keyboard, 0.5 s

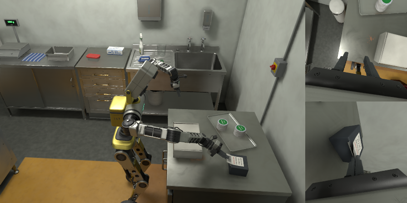R 495 1215 1028, 79 38 -48, 39 -92 -8, 0. L 216 1057 1567, 31 95 -2, -8 0 -100, 48. Base. Camera 1308, 0 59 81, 100 0 0

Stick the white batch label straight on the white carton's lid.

R> a31 r75 w15 i1 q2 j1
